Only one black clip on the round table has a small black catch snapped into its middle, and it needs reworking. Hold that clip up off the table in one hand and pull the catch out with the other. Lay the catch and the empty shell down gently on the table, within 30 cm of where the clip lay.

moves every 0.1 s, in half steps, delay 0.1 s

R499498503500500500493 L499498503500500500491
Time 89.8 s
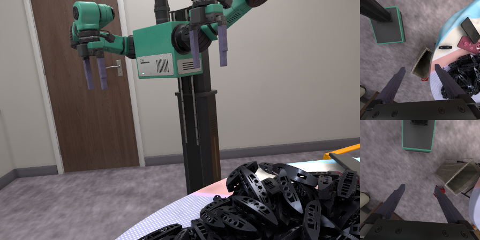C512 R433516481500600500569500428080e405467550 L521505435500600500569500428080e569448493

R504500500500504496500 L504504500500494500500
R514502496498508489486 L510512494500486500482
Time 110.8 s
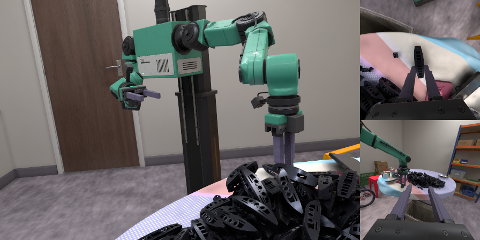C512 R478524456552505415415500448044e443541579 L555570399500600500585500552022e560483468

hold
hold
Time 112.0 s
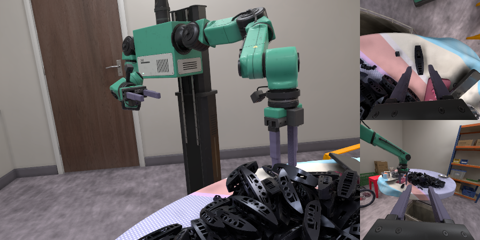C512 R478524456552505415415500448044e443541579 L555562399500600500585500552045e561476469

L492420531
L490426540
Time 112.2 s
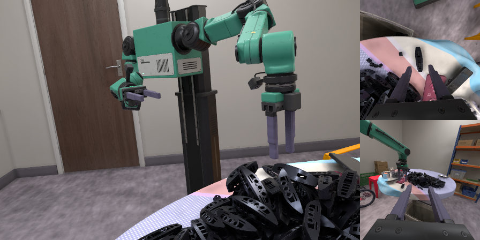C512 R478524456552505415415500448044e443541579 L554554402500600500585500552045e563467472

L491440539
L492456531
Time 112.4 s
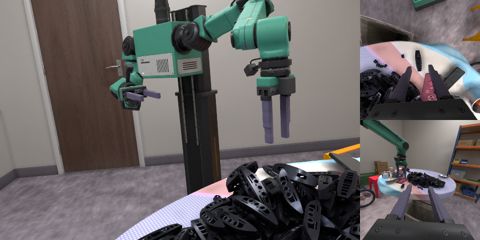C512 R478524457552505415415500448044e442541579 L553547406500600499585500552045e563460476

L496476519
hold
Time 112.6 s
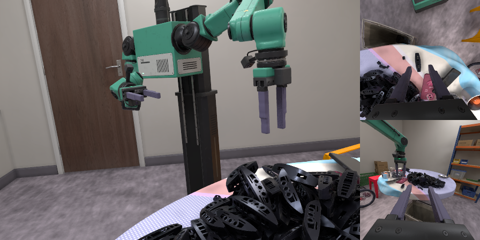C512 R478524457552505415415500448044e443541579 L553544408500600500585500552045e564458477

hold
hold
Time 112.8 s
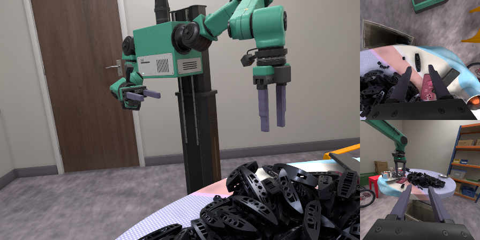C512 R478524456552505415415500448044e443541579 L553544408500600500585500552045e564458477

hold
hold
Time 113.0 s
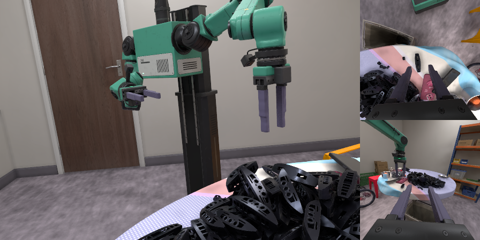C512 R478524456552505415415500448044e443541579 L553544408500600500585500552045e564458477

L499498503
hold
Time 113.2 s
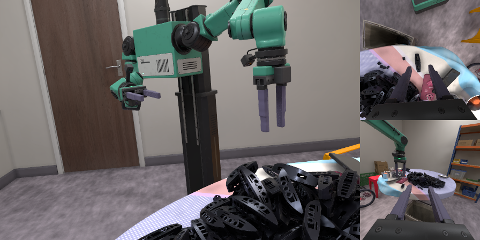C512 R478524456552505415415500448044e443541579 L553544408500600500585500552045e564458477

hold
hold
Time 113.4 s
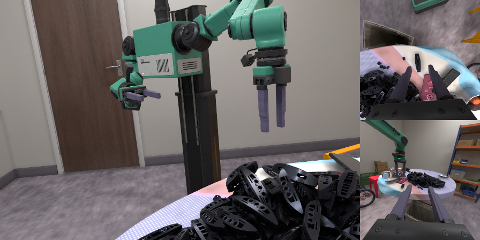C512 R478524456552505415415500448044e443541579 L553544408500600500585500552045e564458477

hold
hold
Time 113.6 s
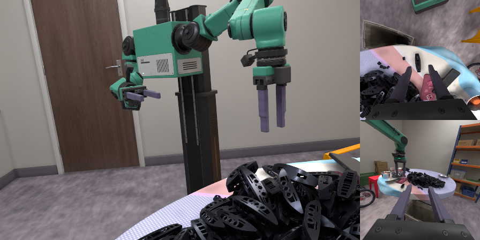C512 R478524456552505415415500448044e443541579 L553544408500600500585500552045e564458477

done
